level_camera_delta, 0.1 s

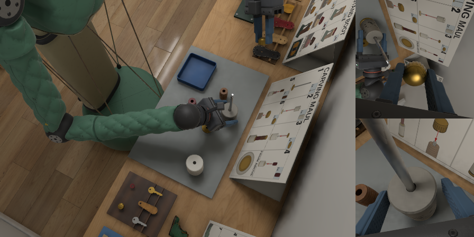R 100 1140 460, 70 64 31, 41 0 -91, 76. L 193 862 582, 6 71 -71, 56 -61 -56, 31. Camera 1213, -7 93 36, 100 8 0

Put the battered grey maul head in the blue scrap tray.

R501502500500500500500 L500500500500500500469
